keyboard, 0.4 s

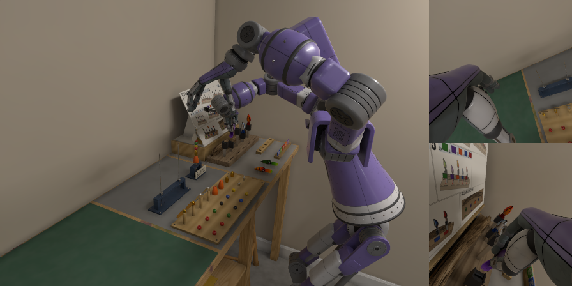R 101 552 1550, 17 96 21, 43 -26 86, 10, tips 16 32 124, 23 51 124, 6 63 126, -10 43 55. L 2 248 862, 0 100 0, 98 0 -22, 96, tips 15 12 123, 21 -106 124, 4 -106 125, -13 -107 122. Base. Camera 711, 1 38 92, 100 -3 0

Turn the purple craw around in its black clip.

R> f10 e12 l1 x10
